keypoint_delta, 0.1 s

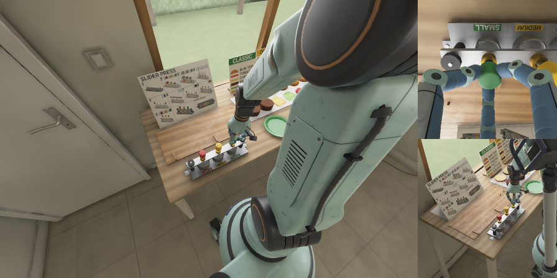R 124 542 387, -2 100 1, -100 -2 3, 21, tips 0 -15 144, 17 11 144, -16 11 145. Base. Head -30 55. Camera 670, 0 82 58, 100 0 0

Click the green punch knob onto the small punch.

R499503501514500498488500498t500534475i458475460m541475459 B500500500
